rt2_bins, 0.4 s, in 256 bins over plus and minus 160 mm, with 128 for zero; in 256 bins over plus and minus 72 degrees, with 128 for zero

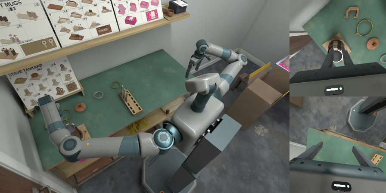R 336 -447 296, 0 0 -100, 0 100 0, 128. L 668 556 188, 0 0 -100, 81 -58 0, 32. Base. Camera -87 575 1226, 42 -46 -78, -69 -72 6

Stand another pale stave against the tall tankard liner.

0 128 128 128 128 128 128 0 122 36 129 131 128 137 189 128 128 128
